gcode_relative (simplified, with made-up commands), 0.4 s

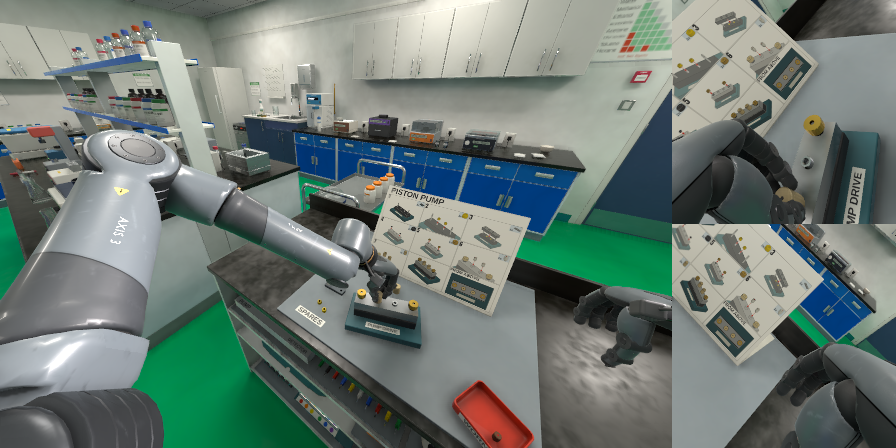R 516 -280 225, 0 0 -100, 100 0 0, 57, tips 17 10 124, 27 83 125, 6 84 125, -16 84 121. L 555 96 115, -7 4 -100, -82 57 8, 12, tips 20 -32 123, 25 -59 124, 6 -62 124, -13 -42 57. Base. Camera 133 37 584, 78 34 -52, 40 -92 0

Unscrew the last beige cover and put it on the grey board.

T2 G91 G1 X1.4 Y2.2 Z-1.0 A0.0 B0.5 C42.7 S0.0
M100 (base) 0.0 0.0 -0.1
